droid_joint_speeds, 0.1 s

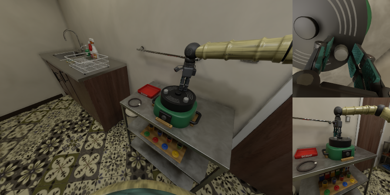R joints 128 36 57 96 120 80 -31, 766 -164 178, 0 0 -100, 98 -19 0, 44. Torso joints 466. Camera 136 12 529, 79 11 -60, 14 -99 0

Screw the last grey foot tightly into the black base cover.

[-0.18, 0.07, 0.26, -0.02, -0.16, 0.16, -1.91, 0.61, 0.000]
